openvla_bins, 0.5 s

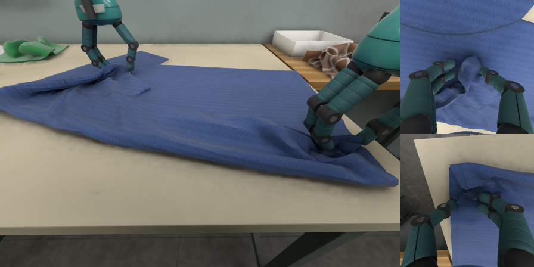R 198 2 222, -1 75 66, -100 0 -1, 41, tips 0 -30 145, 12 29 146, -12 28 146. L -214 -179 419, 2 75 66, 100 -2 0, 45, tips 0 32 146, 12 -30 146, -12 -31 147. Base. Head 0 41. Camera 954, 0 -75 -66

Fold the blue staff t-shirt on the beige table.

128 129 128 128 128 128 49 128 138 125 128 121 126 128 120 126 128 128 129 128 128 128 70 128 124 127 128 131 128 128 131 128 128 128 128 128 128
